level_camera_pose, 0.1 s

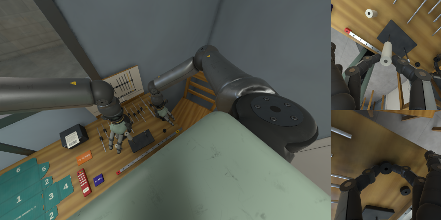R -16 741 397, 14 99 -5, 90 -15 -40, 20, tips 0 -19 144, 23 78 145, 0 18 146, -23 89 140. L -203 557 208, -2 100 -8, 40 8 91, 18, tips 0 19 145, 23 -93 136, 0 -16 147, -23 -93 136. Base. Camera 761, 0 84 54, 100 0 0
R496685349514599495590485460020t500500500i500500500m500500500r500500500 L449639302498600492540508591018t500500500i500500500m500500500r500500500 B500500500

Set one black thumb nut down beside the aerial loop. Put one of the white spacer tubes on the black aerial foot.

R496686349514599495590485460004t500512496m500477490r500501500 L449641302498600492540508591014t500498499i500495498m500503499r500495498
